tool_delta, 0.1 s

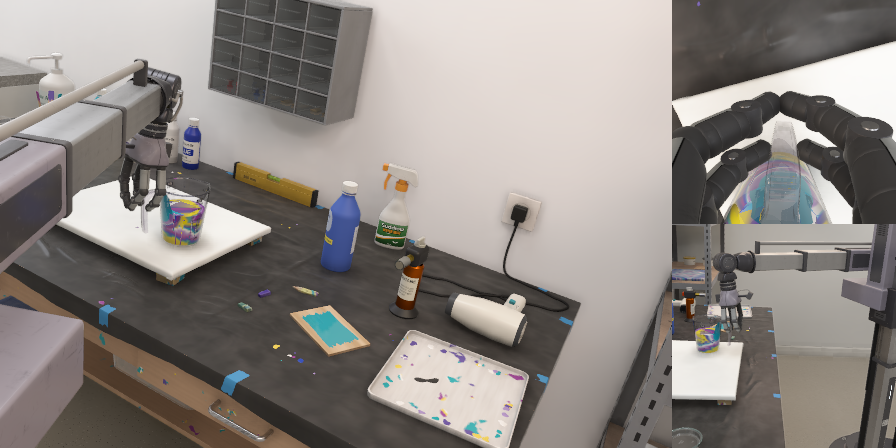R -335 543 1232, -11 99 -11, -73 0 68, 0, tips 18 -9 146, 18 4 146, -18 16 146, -18 -16 146. Camera 691, 6 39 92, 99 -16 0

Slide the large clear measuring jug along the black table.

R498482500503500483500t500503499i500496498m500495498r500505498
